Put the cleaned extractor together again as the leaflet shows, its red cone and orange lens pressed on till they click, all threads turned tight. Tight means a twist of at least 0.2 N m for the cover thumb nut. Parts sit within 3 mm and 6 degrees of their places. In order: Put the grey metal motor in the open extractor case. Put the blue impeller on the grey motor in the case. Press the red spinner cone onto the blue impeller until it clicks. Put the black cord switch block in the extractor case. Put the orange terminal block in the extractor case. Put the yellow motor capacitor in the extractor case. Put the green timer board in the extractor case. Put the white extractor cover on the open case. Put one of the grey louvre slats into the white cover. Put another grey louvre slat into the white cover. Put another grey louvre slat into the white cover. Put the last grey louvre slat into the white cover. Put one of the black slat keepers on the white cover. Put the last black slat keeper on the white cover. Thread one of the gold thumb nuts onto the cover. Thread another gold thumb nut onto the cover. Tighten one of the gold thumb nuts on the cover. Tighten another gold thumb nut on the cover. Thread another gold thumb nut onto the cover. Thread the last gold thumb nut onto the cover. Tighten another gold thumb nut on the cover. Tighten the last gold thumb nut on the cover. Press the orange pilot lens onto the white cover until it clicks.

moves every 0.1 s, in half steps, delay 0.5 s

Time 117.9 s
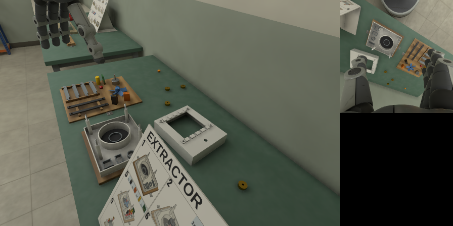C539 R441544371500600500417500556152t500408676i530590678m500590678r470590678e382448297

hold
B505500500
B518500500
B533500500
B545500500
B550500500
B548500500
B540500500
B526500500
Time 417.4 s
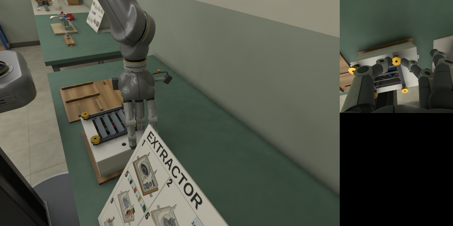C539 R482598360501600496526496403021t500477676i530595676m500521678r470594676e420460399

R500498498500606500500
R500498498500592500500
R500498500500552500500
hold
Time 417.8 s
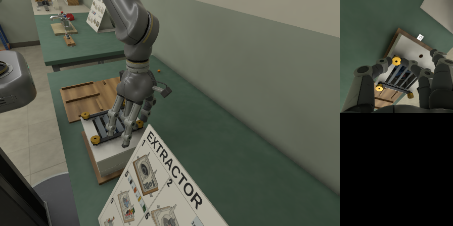C539 R482598360497600496446496416021t500477676i530595676m500521678r470594676e423469412

hold
hold
hold
hold
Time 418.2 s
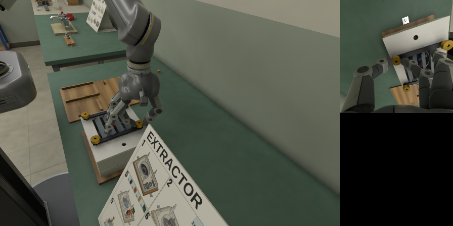C539 R482598360495600499401495488021t500477676i530595676m500521678r470594676e426481423

hold
hold
R500496502500492500500t500507498m500489497
R500494502500478500500t500502499m500497499
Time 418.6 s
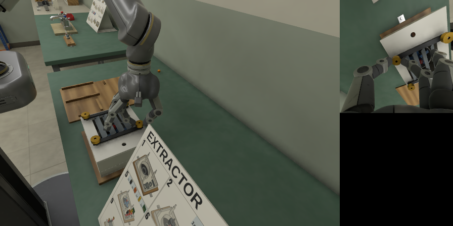C539 R482598360495600500400495495021t500477676i530595676m500521678r470594676e426482424

R500496502500446500500t500499500m500501500
R498498502500412500500t500497500m500502500
R498498500500396500500t500496500m500503499
R498498500500394500500t500496500m500503499
R500498500500394500500i500504498r500504498
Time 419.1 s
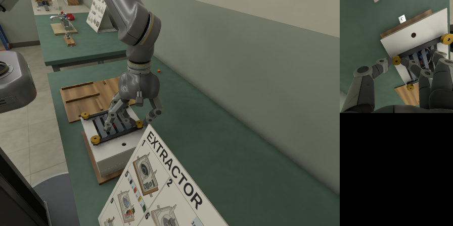C539 R482598360495600499401495490021t500477676i530595676m500522678r470594676e426481423

R500500500500396500500t500498500i500516492r500515493
R500500500500396500500i500517491r500522488
R498500500500394500500t500499500i500519487r500520488
R498498502500394500500i500515488m500500501r500516489
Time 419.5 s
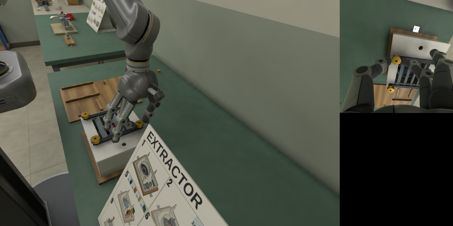C539 R482597360496600497421495438026t500475676i530595676m500524678r470594676e423473416

R500498500500396500500i500512490r500510492
R500500500500396502500i500508494
R498500500500396502500i500504497r500503497
R498500498502396500500r500502498
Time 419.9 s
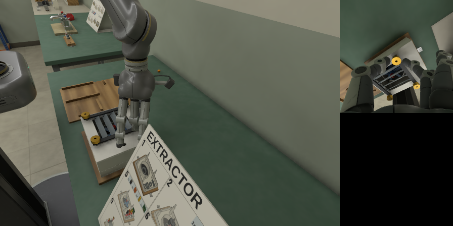C539 R482597360500600495501495400032t500472676i530610669m500527677r470611668e420463404

R498498498502396500500
R500498498500396500500
R500500500500394500500
R500500500500394500500
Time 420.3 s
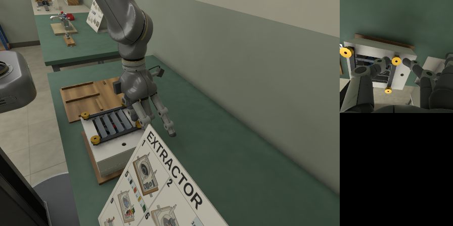C539 R482597360503600496573495432032t500471676i530624658m500527678r470623658e418457391

R500500498500396500500
R502500498502396502500
R502500500502396502500
R500500500500394500500
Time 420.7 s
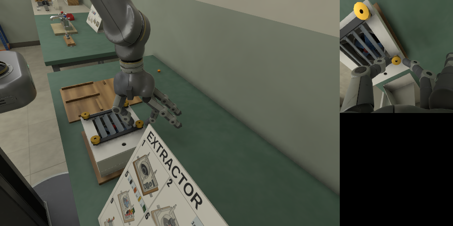C539 R482597360505600500600495507032t500471676i530624657m500527678r470624657e417454380

R498500500500396500500
R500498500500396500500
R502500498500396500500
R502500500500394500500e508504483
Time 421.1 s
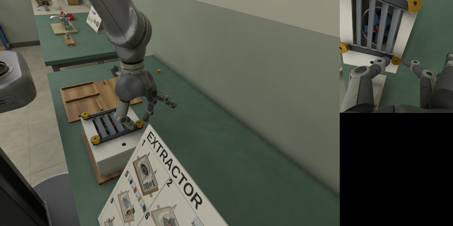C539 R482597360503600503564496577032t500471676i530624657m500527678r470624657e417453372

R500500500500396500500
R500502502500396500500
R500504500500402502500
R502502500500440502500
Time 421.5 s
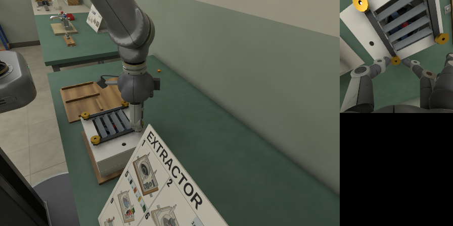C539 R482597360500600504488496599032t500471676i530624657m500527678r470624657e418453365

R502500500500480500500
hold
hold
hold
